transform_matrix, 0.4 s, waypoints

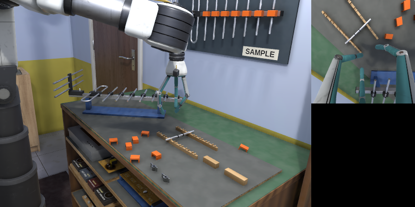R 577 -187 103, 1 0 -100, -29 96 0, 63, tips 0 -6 200, 49 23 200, -48 23 200. Base. Camera -85 -903 453, 59 75 -32, 79 -61 2
matrix: -0.956 -0.294 0.006 0.577 -0.294 0.956 -0.001 -0.187 -0.005 -0.002 -1.000 0.103; gripper: 0.063; thumb: 0.000 -0.006 0.200; index: 0.049 0.023 0.200; middle: -0.048 0.023 0.200
base: 0.000 0.000 0.000

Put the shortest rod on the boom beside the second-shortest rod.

matrix: -1.000 0.029 -0.001 0.523 0.029 1.000 0.000 -0.279 0.001 0.000 -1.000 0.053; gripper: 0.062; middle: -0.048 0.022 0.200
